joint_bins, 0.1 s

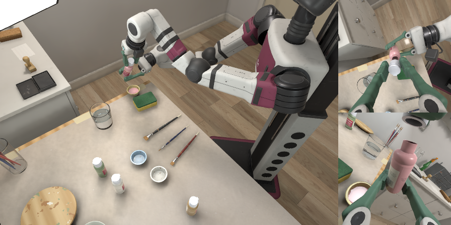R joints 40 7 49 -89 39 -110, 667 -48 96, 71 70 -12, 67 -61 43, 24. L joints 82 -8 51 17 -103 164, 621 -25 199, 30 -25 -92, -77 -63 -9, 25. Torso joints 628. Camera 381 719 819, 7 -62 -78, -99 -12 1

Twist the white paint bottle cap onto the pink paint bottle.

128 128 128 128 128 128 43 136 127 109 126 135 127 43 128
